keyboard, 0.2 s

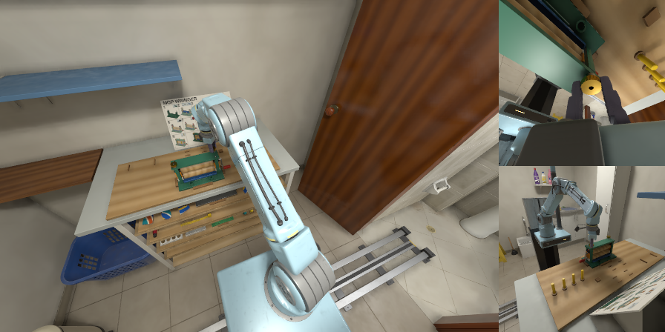R -184 525 626, 0 100 0, 25 0 97, 25. Base. Camera 1545, 0 72 70, 100 0 0

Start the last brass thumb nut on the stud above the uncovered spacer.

> a3 w2 e21 x25
